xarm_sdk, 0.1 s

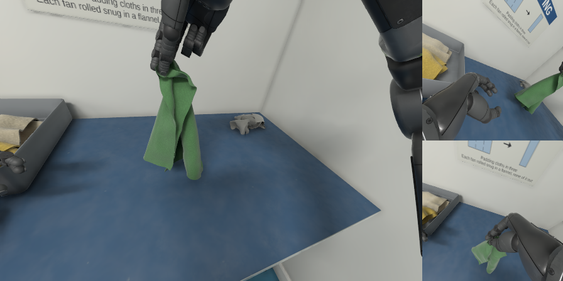R 542 -59 1072, 5 34 -94, 99 -13 0, 0, tips 11 47 123, 25 50 126, 6 60 124, -10 43 56, -22 41 51. L 520 186 901, 0 -95 -31, -100 0 0, 32, tips 15 -23 124, 24 -70 126, 7 -70 126, -10 -40 66, -22 -39 59. Base. Head -22 16. Camera 277 -34 1126, 72 -36 -59, -35 -93 14
right.set_servo_cartesian([542.2, -59.0, 1071.9, 179.8, -20.3, 82.6])
right.set_gripper_position(0)
right.move_thumb(11.5, 47.4, 123.4)
right.move_index(24.5, 50.4, 125.8)
right.move_middle(5.6, 60.2, 123.8)
right.move_ring(-9.6, 42.9, 55.9)
right.move_little(-21.6, 41.5, 51.3)
left.set_servo_cartesian([520.2, 185.8, 901.1, -179.7, -72.2, -90.0])
left.set_gripper_position(281)
left.move_thumb(15.0, -23.2, 124.1)
left.move_index(24.1, -69.9, 125.7)
left.move_middle(6.7, -70.1, 125.6)
left.move_ring(-9.9, -40.4, 65.9)
left.move_little(-21.6, -38.8, 59.5)
base.move(0.0, 0.0, 0.0)
head.move(-22.0, 16.0)

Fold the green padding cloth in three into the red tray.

right.set_servo_cartesian([542.1, -58.9, 1072.0, 179.8, -20.2, 82.6])
right.move_thumb(20.1, 82.9, 102.5)
right.move_index(16.8, 29.5, 115.4)
right.move_middle(5.4, 44.7, 116.3)
right.move_ring(-9.7, 43.1, 55.7)
right.move_little(-21.3, 41.5, 51.3)
left.set_servo_cartesian([520.1, 185.9, 901.1, -179.7, -72.2, -90.0])
left.move_thumb(15.1, -23.0, 124.2)
left.move_middle(6.7, -70.2, 125.5)
left.move_ring(-9.9, -40.4, 66.0)
left.move_little(-21.0, -39.5, 58.6)
base.move(0.0, -0.1, 0.0)
